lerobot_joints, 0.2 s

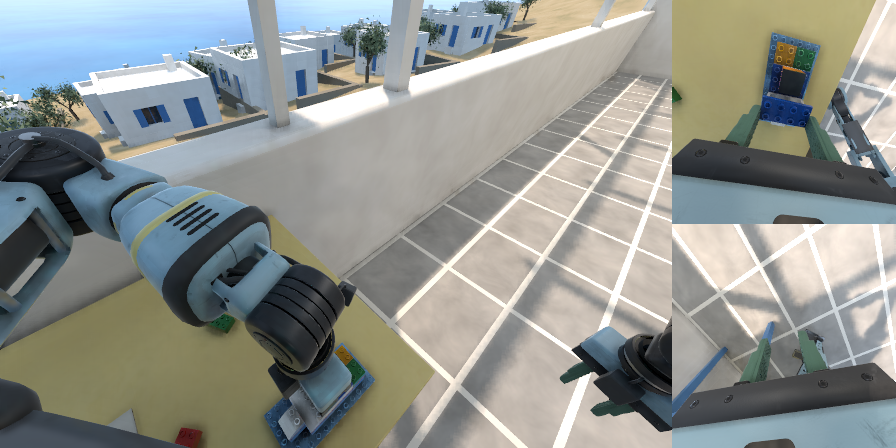R joints 66 75 -51 124 72 -85 -81, 388 -372 75, 1 0 -100, -81 -58 -1, 39. L joints 123 25 -104 134 84 -79 -108, 310 69 134, 0 -1 -100, -62 -79 0, 63. Torso joints 378. Base. Head 10 44. Camera 206 15 565, 71 13 -69, 18 -98 0
{"right_j1.pos": 66.0, "right_j2.pos": 75.2, "right_j3.pos": -51.0, "right_j4.pos": 123.9, "right_j5.pos": 72.4, "right_j6.pos": -85.4, "right_j7.pos": -80.7, "right_grip.pos": 36, "left_j1.pos": 123.0, "left_j2.pos": 24.5, "left_j3.pos": -103.6, "left_j4.pos": 134.3, "left_j5.pos": 84.0, "left_j6.pos": -78.7, "left_j7.pos": -108.2, "left_grip.pos": 57, "t1.pos": 378.4, "forward.pos": 0.0, "left.pos": 0.0, "turn_left.pos": 0.0, "pan.pos": 10.3, "tilt.pos": 43.5}

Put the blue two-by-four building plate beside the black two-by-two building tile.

{"right_j1.pos": 66.0, "right_j2.pos": 75.2, "right_j3.pos": -51.0, "right_j4.pos": 123.9, "right_j5.pos": 72.4, "right_j6.pos": -85.4, "right_j7.pos": -80.7, "right_grip.pos": 36, "left_j1.pos": 121.6, "left_j2.pos": 24.2, "left_j3.pos": -104.8, "left_j4.pos": 133.8, "left_j5.pos": 81.8, "left_j6.pos": -78.2, "left_j7.pos": -107.9, "left_grip.pos": 48, "t1.pos": 378.3, "forward.pos": 0.0, "left.pos": 0.0, "turn_left.pos": 0.0, "pan.pos": 10.3, "tilt.pos": 43.5}
